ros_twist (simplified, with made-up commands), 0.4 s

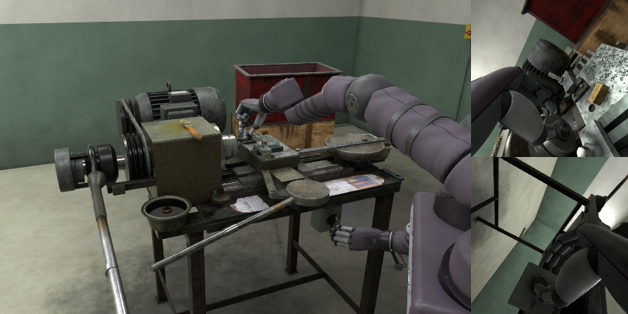R 365 -423 681, 69 -69 -21, 71 71 0, 40, tips 15 15 139, 21 69 141, 4 69 140, -12 70 136, -27 73 121. L 715 -392 1000, 47 4 -88, -61 73 -29, 6, tips 16 -25 139, 14 -58 141, 7 -35 80, -9 -32 70, -22 -32 62. Camera 248 808 1439, 35 -86 -38, -92 -38 0

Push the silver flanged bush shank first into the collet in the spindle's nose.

right_twist: {linear: {x: 0.001, y: 0.000, z: 0.000}, angular: {x: 0.00, y: 0.00, z: 0.00}}
right_gripper: {position: 0.040}
right_thumb: {thumb_x: 0.000, thumb_y: 0.000, thumb_z: 0.000}
right_index: {index_x: 0.000, index_y: 0.000, index_z: 0.000}
right_middle: {middle_x: 0.000, middle_y: 0.000, middle_z: 0.000}
right_ring: {ring_x: 0.000, ring_y: 0.000, ring_z: 0.000}
right_little: {little_x: 0.000, little_y: 0.000, little_z: 0.000}
left_twist: {linear: {x: -0.002, y: 0.015, z: -0.064}, angular: {x: 0.05, y: 0.15, z: 0.04}}
left_gripper: {position: 0.001}
left_thumb: {thumb_x: 0.001, thumb_y: -0.003, thumb_z: -0.001}
left_index: {index_x: 0.001, index_y: 0.015, index_z: -0.002}
left_middle: {middle_x: -0.003, middle_y: 0.000, middle_z: -0.001}
left_ring: {ring_x: 0.000, ring_y: 0.001, ring_z: 0.004}
left_little: {little_x: 0.000, little_y: 0.001, little_z: 0.003}
